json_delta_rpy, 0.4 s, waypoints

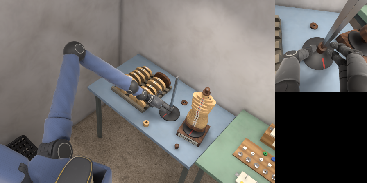R -366 -979 65, -67 -39 -63, -64 73 23, 38, tips 0 -27 177, 15 38 178, -15 28 182. Base. Camera -445 397 1645, 15 -67 -73, -96 -28 7

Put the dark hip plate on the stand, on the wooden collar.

{"arm": {"position": {"x": 31.9, "y": 21.1, "z": 41.1}, "rotation": {"roll": 5.4, "pitch": 6.0, "yaw": -1.9}, "grip": 0.64, "thumb": {"thumb_x": 0.0, "thumb_y": -33.1, "thumb_z": -0.9}, "index": {"index_x": 0.0, "index_y": 32.0, "index_z": -0.3}, "middle": {"middle_x": 0.0, "middle_y": 31.2, "middle_z": -4.2}}}
